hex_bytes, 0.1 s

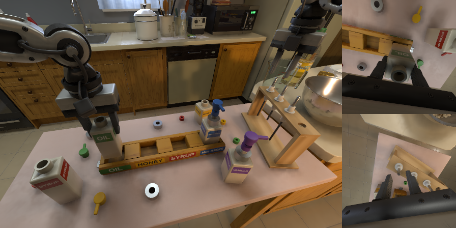R 367 200 458, 0 100 0, 67 0 -74, 34. L -175 276 261, 0 100 0, -98 0 -21, 52. Base. Camera 424, 0 64 77, 100 0 0

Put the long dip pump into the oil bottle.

800800800800800800B12800800800800800800957800800800
